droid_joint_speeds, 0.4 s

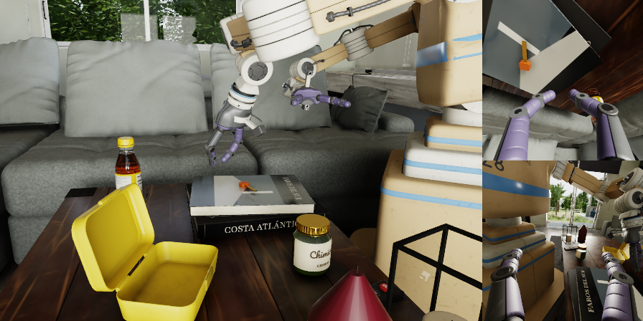R joints 84 29 -100 69 -43 75 111, 353 -82 603, -55 83 -7, 83 55 3, 126, tips 0 -74 146, 0 74 147. L joints 78 33 -73 96 -71 -36 32, 518 190 494, 40 -12 -91, 28 96 0, 20, tips 0 17 146, 0 -20 147. Torso joints 156. Camera 120 934 721, 40 -88 -26, -91 -42 1

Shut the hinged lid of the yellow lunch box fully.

[0.00, -0.01, -0.01, -0.01, 0.00, 0.01, -0.01, 0.00, 0.000, 0.000, 0.000, 0.000, 0.000, 0.000, 0.52, 0.35, -0.35, -0.10, 0.04, 0.42, 0.28, 0.95, 0.000, -0.016, 0.000, 0.000, 0.016, 0.000, 0.002]
